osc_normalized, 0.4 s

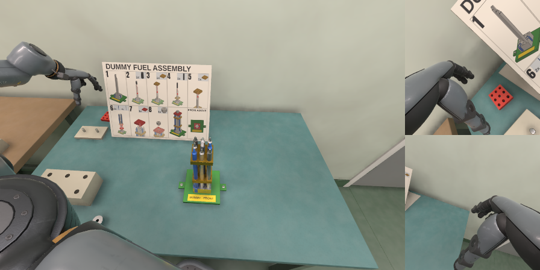R 502 -258 430, -5 26 -97, 99 17 0, 96, tips 17 -13 122, 29 106 123, 6 107 125, -18 107 121. L 512 706 142, -1 6 -100, -100 -8 1, 96, tips 16 10 123, 29 -103 124, 6 -103 124, -13 -40 67. Base. Head 22 47. Camera 124 30 563, 63 26 -74, 38 -93 0

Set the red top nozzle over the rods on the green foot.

[0.000, 0.000, 0.000, 0.000, 0.000, 0.000, -1.00, 0.000, 0.000, 0.000, 0.000, 0.000, 0.000, 0.000, 0.000, 0.000, 0.000, 0.000, 0.000, 0.120, -0.107, -0.432, -0.095, -0.022, 0.181, -1.00, 0.000, 0.000, 0.000, 0.000, 0.000, 0.000, 0.000, 0.000, 0.000, 0.000, 0.000, 0.000, 0.000, 0.000, 0.000, 0.000, 0.000]
